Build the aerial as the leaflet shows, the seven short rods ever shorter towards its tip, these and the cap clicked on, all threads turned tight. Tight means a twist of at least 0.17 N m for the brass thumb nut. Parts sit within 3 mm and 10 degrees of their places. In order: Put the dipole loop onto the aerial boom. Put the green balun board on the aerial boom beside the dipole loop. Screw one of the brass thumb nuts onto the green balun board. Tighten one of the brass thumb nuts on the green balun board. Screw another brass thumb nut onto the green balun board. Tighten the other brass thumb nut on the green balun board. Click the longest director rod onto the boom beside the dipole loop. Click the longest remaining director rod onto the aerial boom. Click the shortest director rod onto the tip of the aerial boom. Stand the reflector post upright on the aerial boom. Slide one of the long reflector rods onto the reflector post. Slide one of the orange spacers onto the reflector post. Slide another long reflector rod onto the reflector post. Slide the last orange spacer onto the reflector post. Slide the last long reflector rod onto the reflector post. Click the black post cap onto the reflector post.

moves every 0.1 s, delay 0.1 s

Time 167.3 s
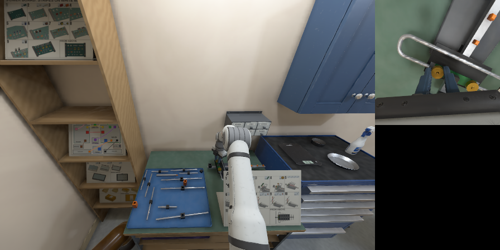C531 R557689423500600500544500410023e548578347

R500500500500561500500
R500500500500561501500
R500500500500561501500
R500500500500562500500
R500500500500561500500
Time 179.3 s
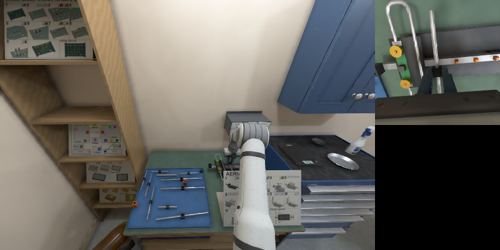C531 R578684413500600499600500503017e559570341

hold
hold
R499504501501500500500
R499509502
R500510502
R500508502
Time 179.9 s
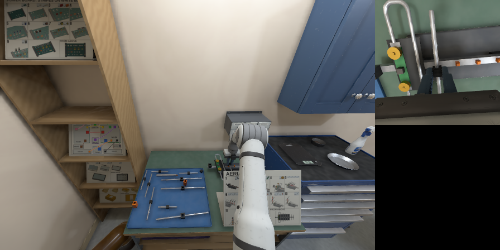C531 R577687413500600500600500503017e559572342

R500506501
R500506500
R500506500
R500505500
R500503500
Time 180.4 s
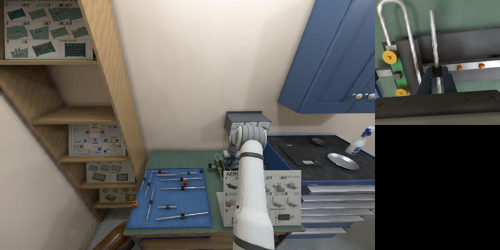C531 R577690414500600500600500503017e560574343

hold
R500502500500499500500
hold
hold
R500506499
R500510499
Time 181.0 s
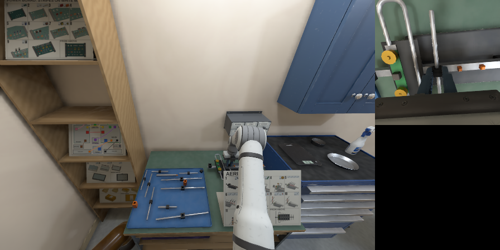C531 R578690414500600500600500504017e560575343

R500511499
R500510500
R500505500
R500501500
R500498500
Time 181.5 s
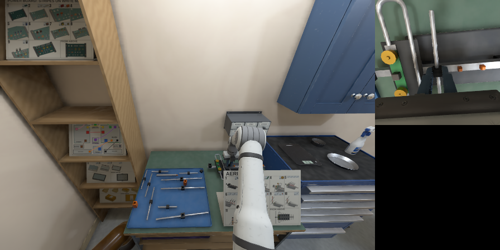C531 R578690414500600500600500504017e560575344

R500497500
hold
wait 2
R500497500501500500511
hold
hold
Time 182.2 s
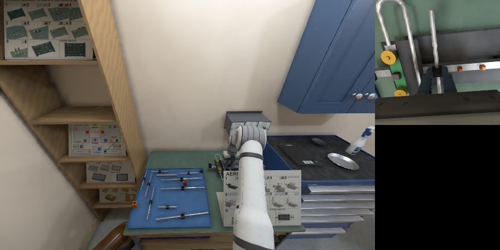C531 R577690414500600500600500504022e560574343

hold
R500493499
R499479499
R491469496
R479469490
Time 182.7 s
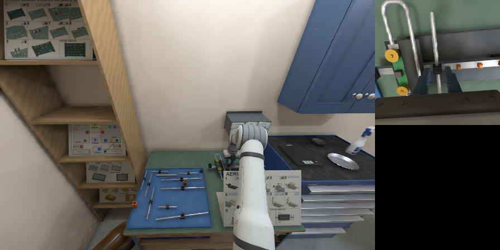C531 R577686414500600501600500504028e559572341

R463479483
R449492477
R439502473499500500500
R436506471
R437506471
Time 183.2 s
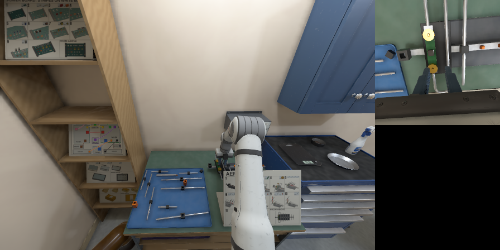C531 R555678403500600501600499504028e545557334

R437506471
R437505471
R437506471
R437505471
R437506471
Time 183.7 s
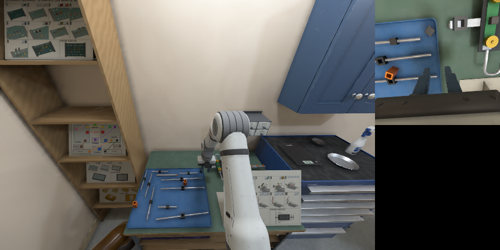C531 R526681390501600501600499504028e531552329

R436506472
R437506472
R437506472
R437506471
R436506471499499501500
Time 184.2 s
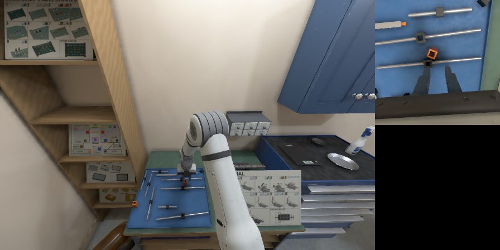C531 R494684375501600501600499504028e513551324

R436506472
R437506472
R437506472
R438506472
R439506473
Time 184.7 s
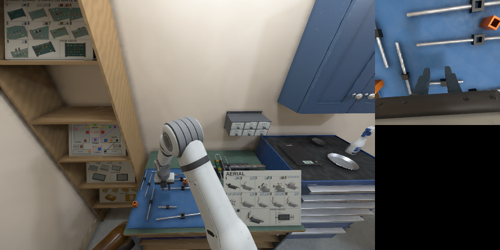C531 R462687360500600500600500505028e494553317

R451509478
R470514487
R488513495
R497507499
hold
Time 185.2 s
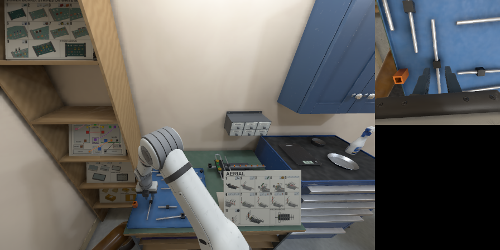C531 R442693351500600500600500505028e481560313

hold
hold
R501508500
R500516499
R500520500
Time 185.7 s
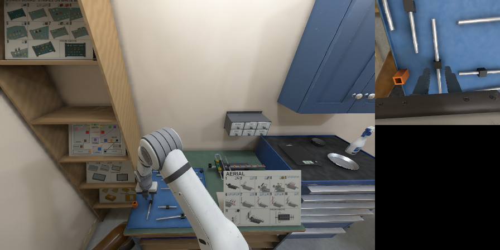C531 R442695351500600500600500505028e480562314

R500517500
R501514500
R500512500
R500508500
hold
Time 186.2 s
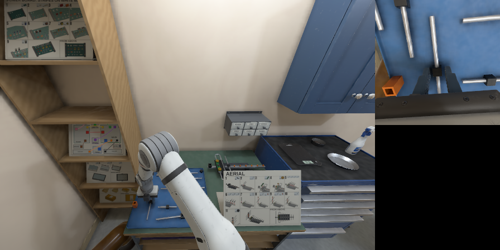C531 R442703351500600500600500505028e478566317

hold
hold
hold
R500500500500500500472
hold
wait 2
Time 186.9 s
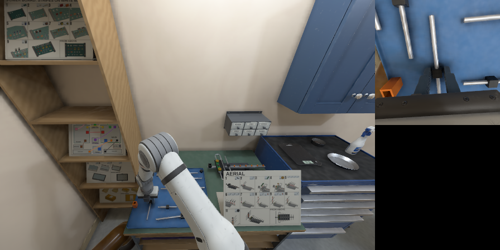C531 R442703351500600500600500505020e478566317

hold
hold
R501492500
R502479501
R513472507
R531475517
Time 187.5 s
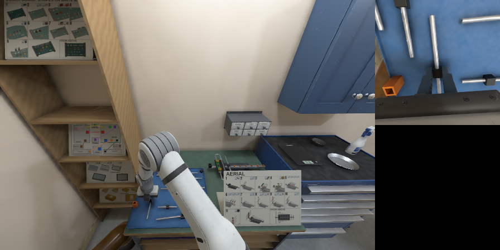C531 R443698351500600500600500505017e481562315

R548482527
R557487532
R560489532
R561490533
R561490533
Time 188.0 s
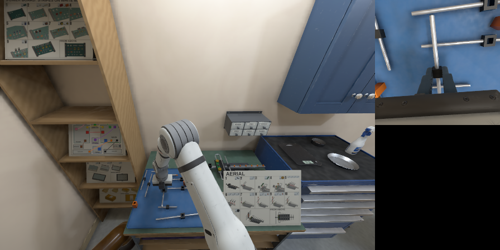C531 R468690365499600500600501505017e499555322

R561491533
R560491533
R560490533
R561490533
R561490534
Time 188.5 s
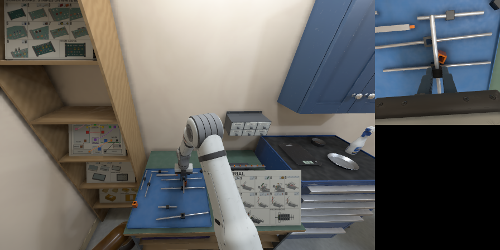C531 R498685382499600499600501505017e518554329

R561491533
R561491531
R562491528
R563492526
R564493524
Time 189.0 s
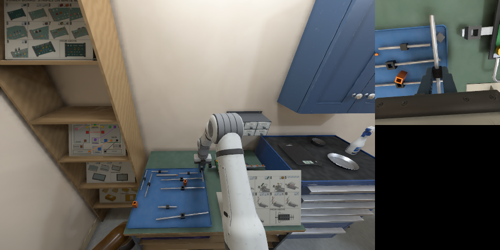C531 R526681397499600499600501505017e532556333

R565494521
R566495517
R567496515501501499500
R568497513
R568497512
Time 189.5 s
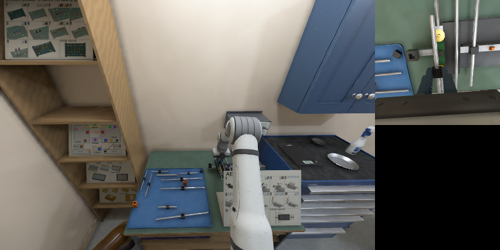C531 R563678408500600500600500504017e553563337

R562501510
R551509508
R534517505
R517522503
R506518501
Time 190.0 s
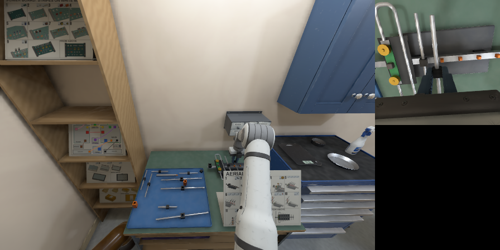C531 R588682413500600500600500504017e565572340

R501509500500500500500
hold
hold
hold
R500503501
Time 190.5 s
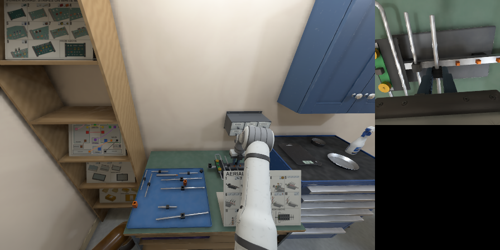C531 R589686413500600500600500504017e565574341

R500507501
R500509502
R500508502501500500500
R500507501
R500506499
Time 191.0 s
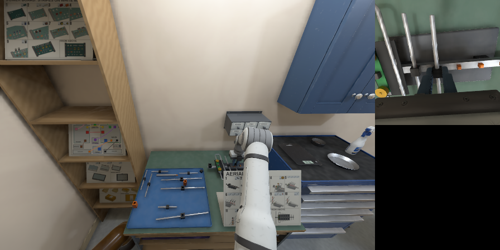C531 R589689414500600500600500504017e566576342

R500506500
R500505500
hold
R500501499
hold
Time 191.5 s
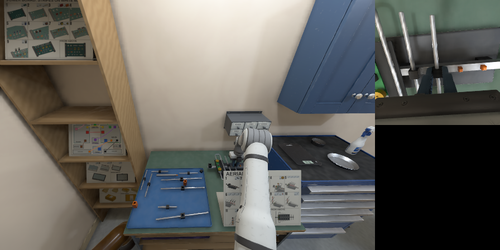C531 R589691414500600501600500504017e566577343

hold
R500506500
R500510499
R500511499
R500510499
R500505499
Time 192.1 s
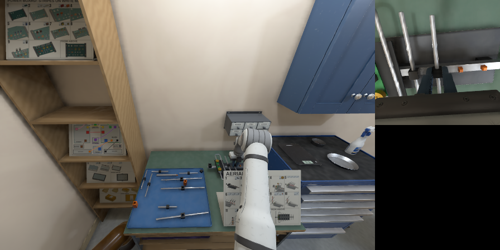C531 R589692415500600501600500504017e566578344

R500500499
R500498499
R500497499
R500496499
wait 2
R500496499500500500511
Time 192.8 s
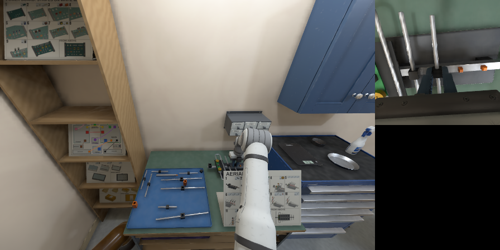C531 R589691414500600500600500504017e566577343

hold
hold
hold
hold
hold
R499493500
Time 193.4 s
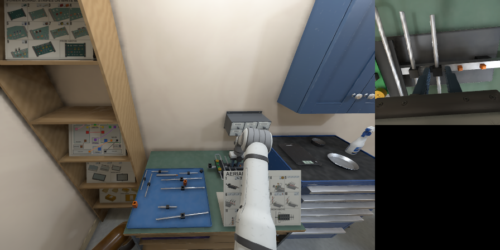C531 R589691414500600500600500504028e566577343

R499479500
R491470499
R478468495
R460478492
R446490490
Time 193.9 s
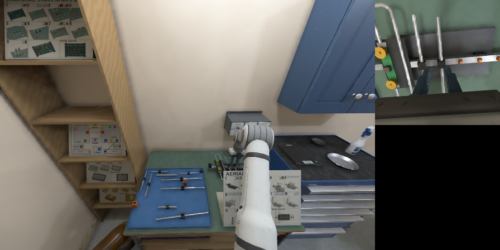C531 R583679413500600501600500504028e560567339

R436501487
R433504487
R432505486500501500500
R432505486
R432505486
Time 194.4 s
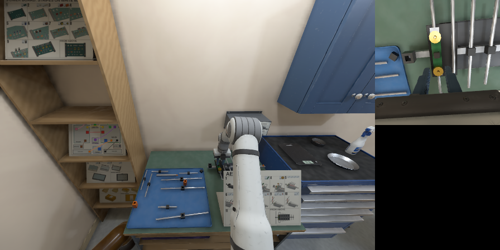C531 R554680407501600501600499503028e546561337

R433505487
R433505487
R433504487
R432504486
R432505487499501501500
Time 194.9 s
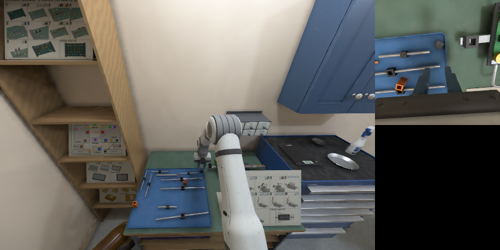C531 R520683399501600501600499503028e528558334

R433505486
R433505487
R433505487
R432505486
R433505486
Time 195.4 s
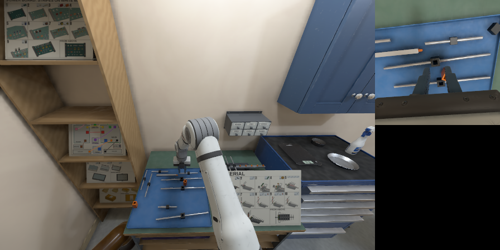C531 R486685392501600500600500502028e509561332

R433505486
R433506487
R432505487
R433505487500501501500
R436505487
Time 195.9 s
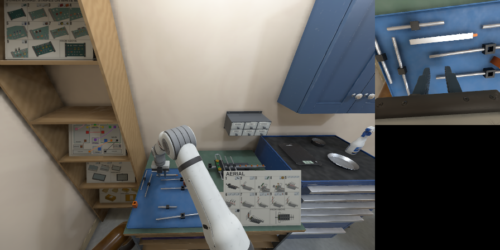C531 R448688384500600500600500502028e487570327

R449508490
R469513494
R487513497
R497508499
hold
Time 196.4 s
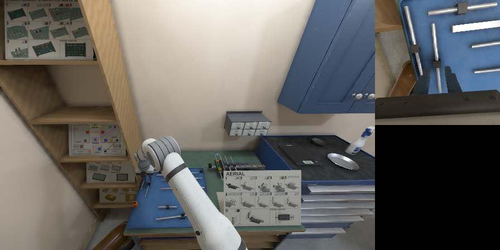C531 R430693380500600500600500501028e478577326

hold
R501507500
R501515500
R501519500
R501517501
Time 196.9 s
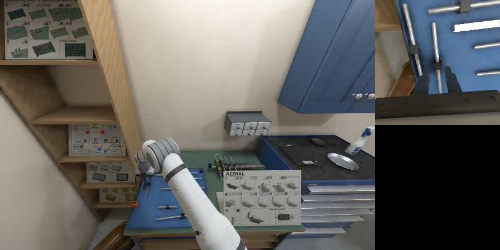C531 R430696380500600500600500501028e478579327

R500514500
R500512499
R500507499
hold
R500500500
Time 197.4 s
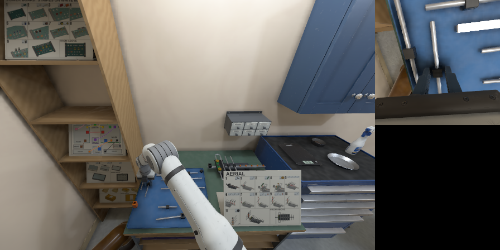C531 R430703380500600500600500501028e477583328

R500500500
hold
R500500500500499500472
hold
hold
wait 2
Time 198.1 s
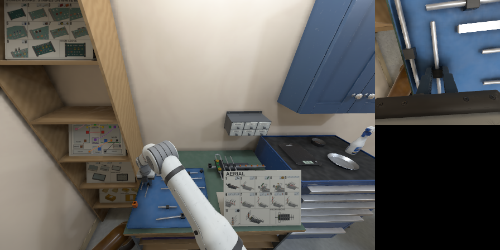C531 R430703381500600500600500502018e477584328

hold
R501493500
R502480500
R514472503
R535474507
R553482512
